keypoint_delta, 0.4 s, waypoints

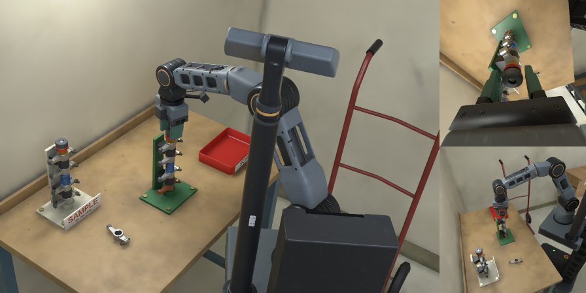R -66 948 1363, 0 100 0, 59 0 -81, 44. Base. Camera 1202, 5 59 81, 100 -8 0

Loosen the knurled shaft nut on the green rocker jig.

R500501500556499510445500491 B500500500
